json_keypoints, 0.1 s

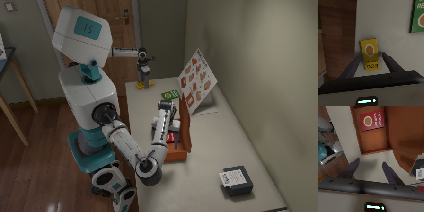R 279 -340 179, 0 0 -100, 71 -71 0, 89. L 531 357 30, 0 0 -100, -10 -100 0, 87. Base. Camera -145 -1001 1156, 38 64 -67, 85 -52 -2
{"right": {"points": [279.3, -340.4, 298.6, 241.0, -301.6, 178.6, 317.9, -378.5, 178.5]}, "left": {"points": [531.3, 357.1, 149.7, 525.8, 304.1, 29.6, 536.4, 410.4, 29.7]}, "base": [0.0, 0.0, 0.000]}

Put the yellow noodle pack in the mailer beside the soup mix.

{"right": {"points": [279.5, -340.6, 298.5, 241.2, -301.8, 178.6, 318.1, -378.7, 178.5]}, "left": {"points": [530.8, 357.1, 138.8, 525.5, 304.0, 18.8, 536.1, 410.3, 18.9]}, "base": [-0.2, 0.0, 0.000]}
